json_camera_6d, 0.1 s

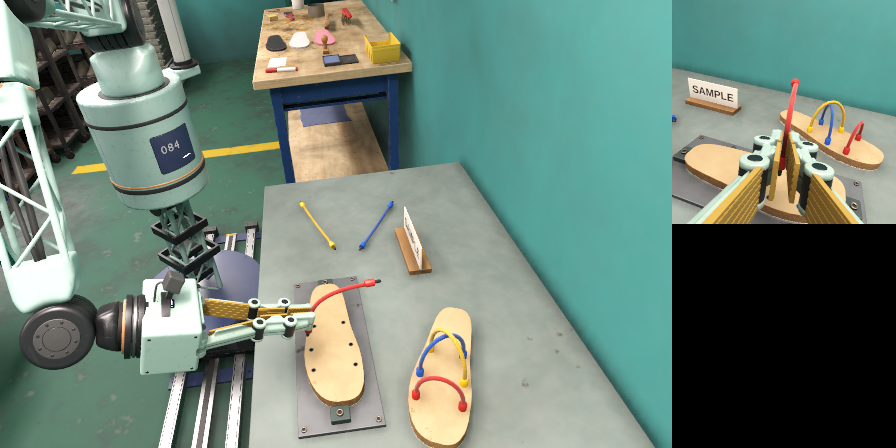R -60 155 744, 92 4 40, 32 54 -78, 6. Base. Camera 1465, -9 -81 -59
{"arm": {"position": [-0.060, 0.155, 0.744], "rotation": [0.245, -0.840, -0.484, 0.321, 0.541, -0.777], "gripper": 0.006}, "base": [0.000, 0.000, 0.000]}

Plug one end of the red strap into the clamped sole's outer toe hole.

{"arm": {"position": [-0.061, 0.190, 0.734], "rotation": [0.087, -0.832, -0.548, 0.258, 0.550, -0.794], "gripper": 0.000}, "base": [0.000, 0.000, 0.000]}
